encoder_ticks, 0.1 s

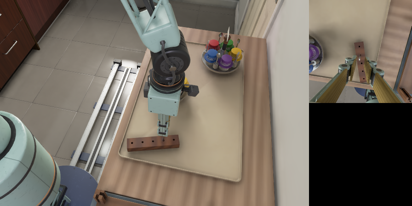R joints 69 30 130 1 20 18, 236 -524 959, 0 0 -100, -100 -4 0, 26. Torso joints 156. Camera -180 -590 1684, 57 13 -81, 23 -97 0
2830,2388,3532,2055,2272,2257,26,156

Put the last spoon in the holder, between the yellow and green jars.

2830,2405,3536,2054,2251,2265,26,156
